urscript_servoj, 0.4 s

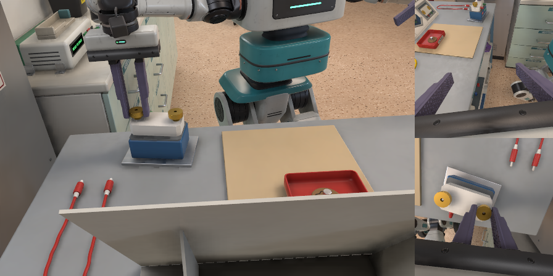R joints 129 78 -109 83 -85 110 19, 398 -540 103, 0 0 -100, -26 -96 0, 29. L joints 75 48 -44 93 124 -87 142, 451 110 188, -9 -82 -56, -100 4 9, 128. Torso joints 237. Camera 1065 -589 449, -80 24 -55, 32 95 -6
servoj([2.2495, 1.3663, -1.9003, 1.4476, -1.4814, 1.9252, 0.3400]) # right
rq_move(198) # right
servoj([1.3037, 0.8374, -0.7747, 1.6310, 2.1726, -1.5197, 2.4708]) # left
rq_move(0) # left
set_torso([0.237])

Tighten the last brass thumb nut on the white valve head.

servoj([2.3058, 1.3649, -1.9672, 1.4511, -1.4693, 1.9113, 1.2108]) # right
rq_move(218) # right
